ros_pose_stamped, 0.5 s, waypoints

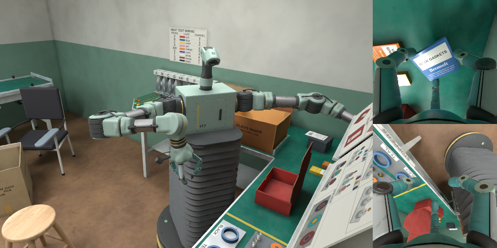R 391 -220 190, 3 20 -98, -89 44 7, 60, tips 0 -38 140, 33 19 139, -33 19 140. L 421 695 53, 0 0 -100, 58 81 0, 85, tips 0 50 147, 45 -23 147, -45 -23 147. Base. Camera 1185 -495 801, -86 29 -41, 32 95 1
right_pose: {position: {x: 0.3908, y: -0.2201, z: 0.1905}, orientation: {x: -0.522, y: 0.847, z: 0.080, w: 0.065}}
right_gripper: {position: 0.0602}
right_thumb: {thumb_x: 0.0000, thumb_y: -0.0382, thumb_z: 0.1399}
right_index: {index_x: 0.0328, index_y: 0.0188, index_z: 0.1393}
right_middle: {middle_x: -0.0332, middle_y: 0.0190, middle_z: 0.1398}
left_pose: {position: {x: 0.4213, y: 0.6949, z: 0.0525}, orientation: {x: -0.305, y: -0.952, z: -0.001, w: 0.001}}
left_gripper: {position: 0.0850}
left_thumb: {thumb_x: 0.0000, thumb_y: 0.0497, thumb_z: 0.1465}
left_index: {index_x: 0.0452, index_y: -0.0234, index_z: 0.1465}
left_middle: {middle_x: -0.0452, middle_y: -0.0234, middle_z: 0.1465}
base: {forward: 0.0000, left: 0.0000, turn_left: 0.000}

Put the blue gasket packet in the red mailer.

right_pose: {position: {x: 0.3909, y: -0.2200, z: 0.1904}, orientation: {x: -0.522, y: 0.847, z: 0.080, w: 0.065}}
right_gripper: {position: 0.0599}
right_thumb: {thumb_x: 0.0000, thumb_y: -0.0384, thumb_z: 0.1400}
right_index: {index_x: 0.0323, index_y: 0.0192, index_z: 0.1390}
right_middle: {middle_x: -0.0334, middle_y: 0.0196, middle_z: 0.1397}
left_pose: {position: {x: 0.3366, y: 0.5258, z: 0.0940}, orientation: {x: -0.351, y: -0.937, z: -0.003, w: -0.003}}
left_gripper: {position: 0.0700}
left_thumb: {thumb_x: 0.0000, thumb_y: 0.0453, thumb_z: 0.1460}
left_index: {index_x: 0.0292, index_y: -0.0184, index_z: 0.1445}
left_middle: {middle_x: -0.0292, middle_y: -0.0184, middle_z: 0.1445}
base: {forward: 0.0000, left: -0.0001, turn_left: 0.000}
